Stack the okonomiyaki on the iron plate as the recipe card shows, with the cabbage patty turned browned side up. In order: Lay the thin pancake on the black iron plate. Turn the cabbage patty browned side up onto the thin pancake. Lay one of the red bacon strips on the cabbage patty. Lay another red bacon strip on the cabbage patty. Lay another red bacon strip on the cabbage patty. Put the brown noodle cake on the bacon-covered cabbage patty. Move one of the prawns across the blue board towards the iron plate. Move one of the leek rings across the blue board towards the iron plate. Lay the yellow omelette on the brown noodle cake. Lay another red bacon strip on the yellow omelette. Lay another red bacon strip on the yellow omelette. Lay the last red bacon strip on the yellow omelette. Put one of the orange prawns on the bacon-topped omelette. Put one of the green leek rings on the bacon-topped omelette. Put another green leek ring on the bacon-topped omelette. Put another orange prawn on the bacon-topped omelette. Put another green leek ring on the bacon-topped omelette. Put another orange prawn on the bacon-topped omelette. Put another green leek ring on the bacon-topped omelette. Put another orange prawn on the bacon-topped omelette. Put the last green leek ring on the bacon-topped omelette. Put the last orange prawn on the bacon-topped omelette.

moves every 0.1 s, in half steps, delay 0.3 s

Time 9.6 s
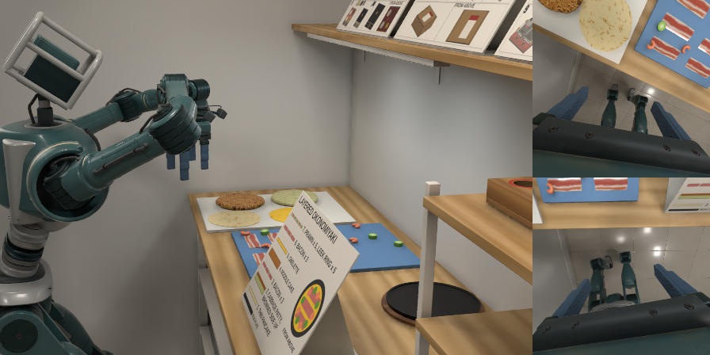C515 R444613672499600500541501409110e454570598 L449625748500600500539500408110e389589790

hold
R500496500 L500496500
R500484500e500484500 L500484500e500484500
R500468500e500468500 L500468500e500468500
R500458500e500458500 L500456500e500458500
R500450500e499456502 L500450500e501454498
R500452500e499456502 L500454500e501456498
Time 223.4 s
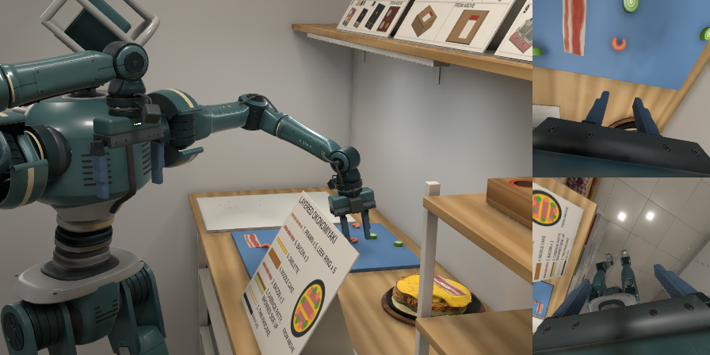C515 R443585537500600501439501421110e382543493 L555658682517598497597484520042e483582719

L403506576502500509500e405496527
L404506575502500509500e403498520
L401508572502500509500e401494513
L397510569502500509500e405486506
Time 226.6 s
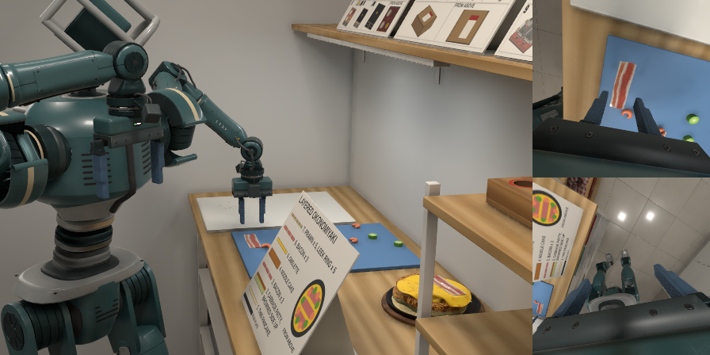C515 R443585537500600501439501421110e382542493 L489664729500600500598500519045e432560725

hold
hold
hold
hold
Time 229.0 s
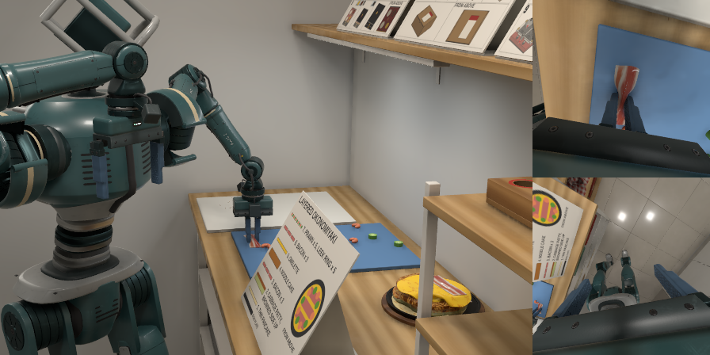C515 R443585537500600501439501421110e382542493 L490678728500600500598500517004e445563727

hold
hold
hold
hold
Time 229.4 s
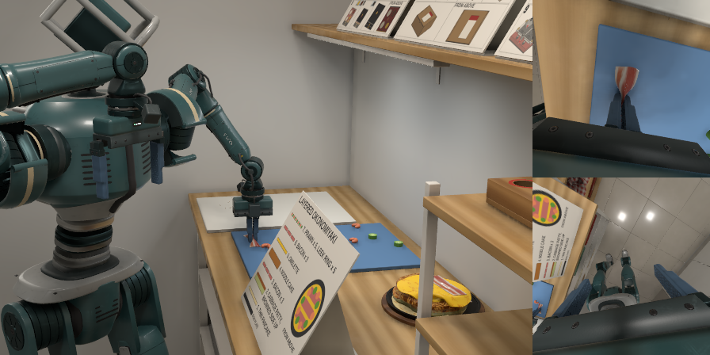C515 R443585537500600501439501421110e382542493 L490678728501600500598500517003e445563727

hold
hold
L496490507
L492472514
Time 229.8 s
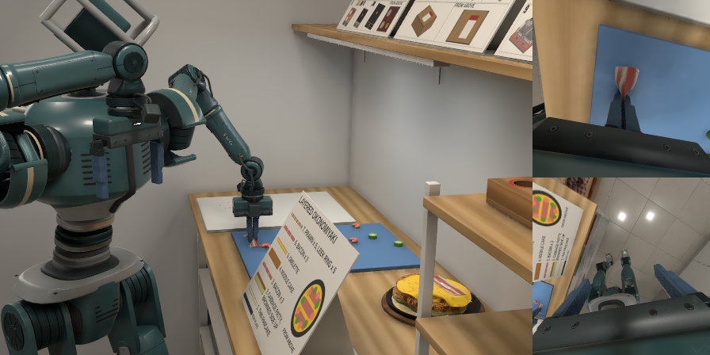C515 R443585537500600501439501421110e382542493 L490678728501600500598500517003e445563727

L493450510e484458489
L498436501e501438482
L510430493e506436479
L528436483
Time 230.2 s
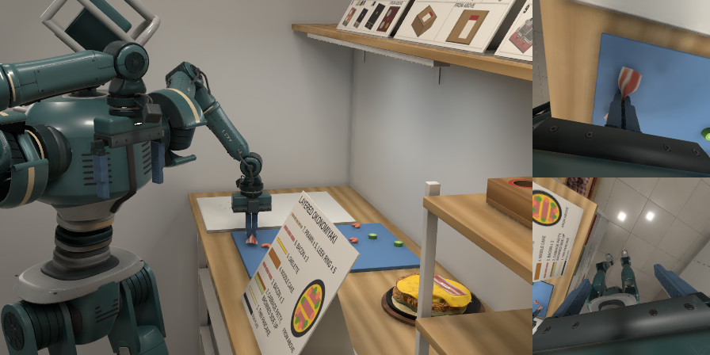C515 R443585537500600501439501421110e382542493 L488672730500600500598500517003e442558726

L556458464
L584482445499498498500
L599496437499498496500
L602500435499498496500e570526503
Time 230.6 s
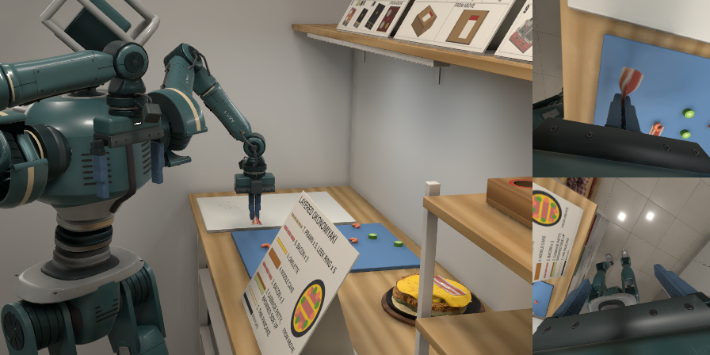C515 R443585537500600501439501421110e382542493 L495659726501600500598499517003e445548722

L600502435499498496500e570534501
L600500435499498496500e574536496
L599500430499498496500e573538492
L597502428499498496500e572546489
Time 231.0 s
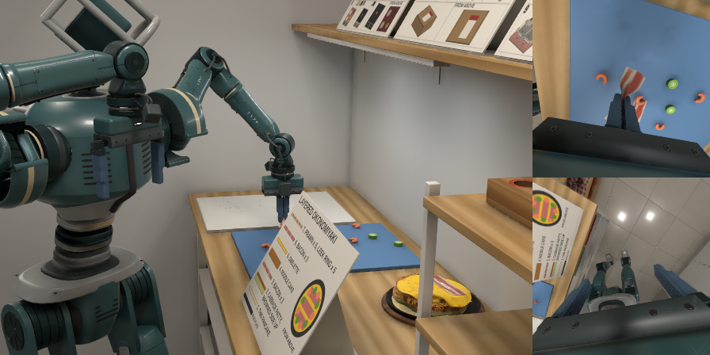C515 R443585537500600501439501421110e382542493 L517659712503600499598497519003e461553723

L594502425499498496500
L591500420499498496500
L584500416499498496500
L581500413499498496500
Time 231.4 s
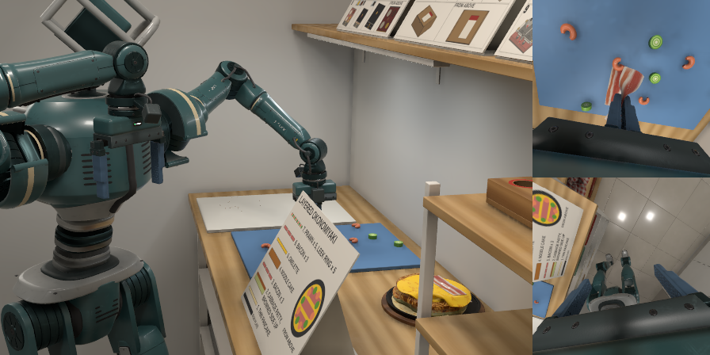C515 R443585537500600501439501421110e382542493 L538659696505600499598495520003e478562720

L578500410500498494500
L575500405
L572500402499498496500
L568500401500498494500
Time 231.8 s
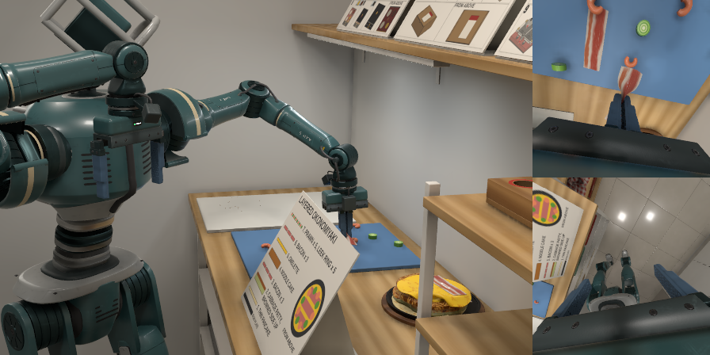C515 R443585537500600501439501421110e382542493 L557658676508600498597493522003e493575713

L565502402500498494500
L568500401499498496500e555542418
L568500399499498496500e553530407
L568500401500498494500e550528398
